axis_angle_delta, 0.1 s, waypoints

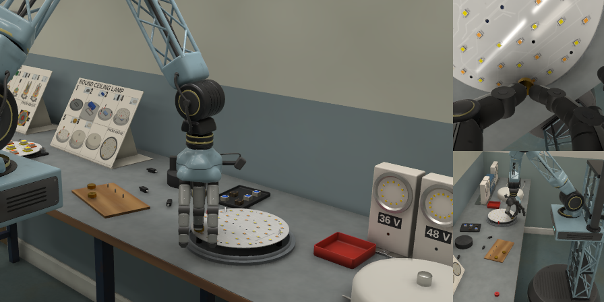R 454 -226 64, 0 1 -100, -77 -63 -1, 2, tips 0 -14 172, 30 94 176, 0 10 175, -30 94 176. Camera -480 -1001 570, 77 58 -27, 61 -80 2

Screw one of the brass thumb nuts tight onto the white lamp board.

position: 0.2 -0.1 -0.6; rotation: -0.73 0.65 0.23 0.3; gripper: 0.0; thumb: 0.0 2.1 -1.0; index: 0.0 0.1 0.0; middle: 0.0 -3.5 -2.1; ring: 0.0 0.2 0.0
